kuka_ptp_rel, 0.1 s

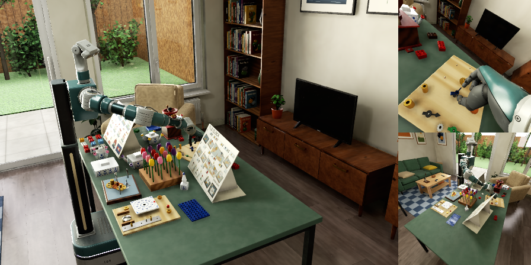R joints 77 46 -102 66 120 -31 -21, 657 -206 831, -9 25 -96, 90 43 3, 12, tips 15 27 124, 15 66 126, 6 44 74, -10 40 66, -21 39 59. Torso joints 705. Base. Camera -90 -2203 1787, 34 86 -38, 92 -38 -4

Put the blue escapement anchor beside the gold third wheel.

PTP_REL {A1 -0.91, A2 -0.39, A3 0.14, A4 -0.17, A5 -0.20, A6 0.77, A7 -0.11}
